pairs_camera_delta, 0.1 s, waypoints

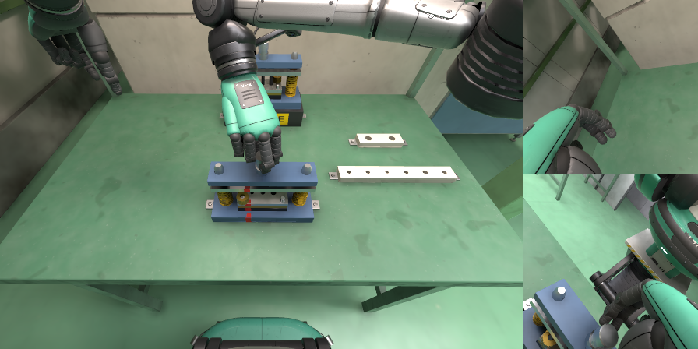R 2 -33 395, 3 62 78, 36 73 -59, 23, tips 15 26 125, 24 64 126, 7 65 126, -10 40 66, -22 39 59. L -284 -175 399, -1 63 78, 71 55 -44, 62, tips 15 -8 124, 23 -85 125, 6 -86 126, -10 -40 66, -21 -39 60. Base. Head 0 44. Camera 465, 0 -62 -78

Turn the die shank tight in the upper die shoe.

R: position x=+1 y=+0 z=+0 rotation rx=+0.2 ry=+23.8 rz=+30.7 grip=-18 thumb thumb_x=+1 thumb_y=+17 thumb_z=-5 index index_x=-1 index_y=-8 index_z=-2 middle middle_x=-1 middle_y=-7 middle_z=-3 ring ring_x=+0 ring_y=+0 ring_z=-3 little little_x=+1 little_y=+0 little_z=-2 | L: position x=+0 y=+0 z=-1 rotation rx=+0.1 ry=-0.5 rz=-0.2 grip=+1 thumb thumb_x=+0 thumb_y=+1 thumb_z=+1 index index_x=+0 index_y=+0 index_z=+0 middle middle_x=+0 middle_y=+0 middle_z=+0 ring ring_x=+0 ring_y=+0 ring_z=+0 little little_x=+0 little_y=+0 little_z=+0 | base forward=+0 left=+0 turn_left=+0.0 | head pan=-0.3 tilt=+0.0
